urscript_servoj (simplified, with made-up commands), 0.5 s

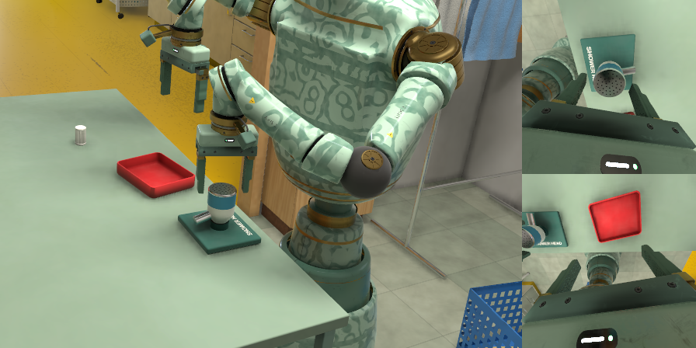R joints 120 42 -106 124 -105 97 -130, 382 -153 204, 1 0 -100, 0 -100 0, 110. L joints 67 19 -61 104 126 -149 -166, 439 70 106, -1 1 -100, 87 -49 -1, 77. Torso joints 338. Camera 1251 981 722, -64 -64 -43, -74 67 11
right: servoj([2.0991, 0.7288, -1.8418, 2.1656, -1.8337, 1.6863, -2.2769])
right: rq_move(0)
left: servoj([1.1614, 0.3260, -1.0655, 1.8064, 2.1920, -2.6010, -2.9003])
left: rq_move(77)
set_torso([0.338])

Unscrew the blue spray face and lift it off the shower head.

left: servoj([1.0886, 0.3069, -1.0259, 1.7978, 2.1417, -2.6395, -2.9112])
